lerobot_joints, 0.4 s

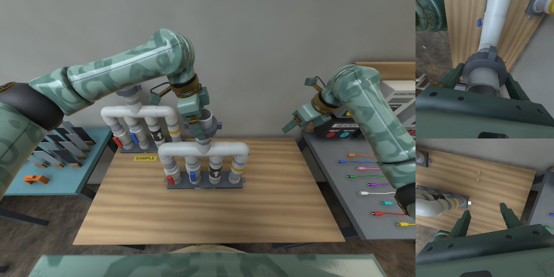R joints 43 45 -24 104 104 -127 50, 498 -317 1071, 26 14 -96, 43 -90 -2, 66. L joints 87 23 -77 98 123 -105 -163, 445 17 1134, 0 -26 -97, 100 -1 0, 89. Torso joints 425. Base. Head 0 50. Camera 116 0 1458, 64 0 -77, 0 -100 0
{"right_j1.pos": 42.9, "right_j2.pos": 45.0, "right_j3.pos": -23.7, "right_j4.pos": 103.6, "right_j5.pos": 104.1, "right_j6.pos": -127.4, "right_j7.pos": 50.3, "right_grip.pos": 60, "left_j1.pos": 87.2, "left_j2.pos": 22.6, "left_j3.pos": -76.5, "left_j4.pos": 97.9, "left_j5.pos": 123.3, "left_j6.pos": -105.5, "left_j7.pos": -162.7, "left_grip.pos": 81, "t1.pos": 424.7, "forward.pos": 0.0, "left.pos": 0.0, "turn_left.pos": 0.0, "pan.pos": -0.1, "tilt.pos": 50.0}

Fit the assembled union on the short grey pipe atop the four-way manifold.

{"right_j1.pos": 42.9, "right_j2.pos": 45.1, "right_j3.pos": -23.7, "right_j4.pos": 103.7, "right_j5.pos": 104.2, "right_j6.pos": -127.4, "right_j7.pos": 50.4, "right_grip.pos": 60, "left_j1.pos": 87.1, "left_j2.pos": 22.6, "left_j3.pos": -76.6, "left_j4.pos": 97.8, "left_j5.pos": 123.1, "left_j6.pos": -105.5, "left_j7.pos": -162.7, "left_grip.pos": 92, "t1.pos": 424.5, "forward.pos": 0.0, "left.pos": 0.1, "turn_left.pos": 0.0, "pan.pos": -0.1, "tilt.pos": 50.0}
